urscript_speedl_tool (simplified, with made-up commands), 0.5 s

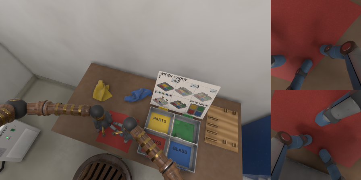R -28 1070 213, 0 100 0, 54 0 84, 31, tips 0 -25 179, 146 0 157, 0 25 179, -146 0 158. L -221 1071 285, -1 100 0, -53 -1 -85, 32, tips 0 26 179, 146 0 157, 0 -26 179, -146 0 157. Base. Camera 1090, 0 88 48, 100 0 0

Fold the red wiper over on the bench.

right: speedl(in_tool([0.001, -0.001, 0.006, 0.00, 0.00, 0.00]), a=5)
right: rq_move(221)
right: set_thumb([0.000, 0.008, -0.001])
right: set_index([0.000, 0.000, 0.000])
right: set_middle([0.000, -0.007, -0.001])
right: set_ring([0.000, 0.000, 0.000])
left: speedl(in_tool([-0.001, 0.000, 0.004, 0.00, 0.00, 0.00]), a=5)
left: rq_move(220)
left: set_thumb([0.000, -0.007, 0.001])
left: set_index([0.000, 0.000, 0.000])
left: set_middle([0.000, 0.006, 0.000])
left: set_ring([0.000, 0.000, 0.000])
set_base([0.000, 0.000, 0.000])
